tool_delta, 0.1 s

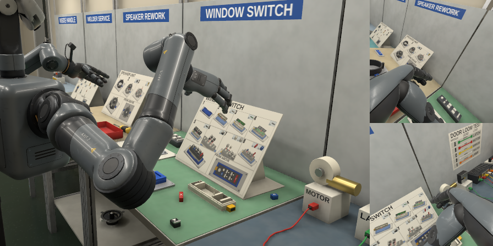R 68 184 993, 10 63 77, 96 14 -24, 96, tips 17 -13 122, 29 106 124, 6 107 125, -18 107 121. L -340 206 1444, 85 53 4, 6 -2 -100, 96, tips 17 13 122, 29 -106 124, 6 -107 125, -18 -107 121. Base. Camera 521, 0 26 97, 100 -2 0

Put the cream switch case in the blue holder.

R499499498500500500500 L500501499500500500500 B547500500
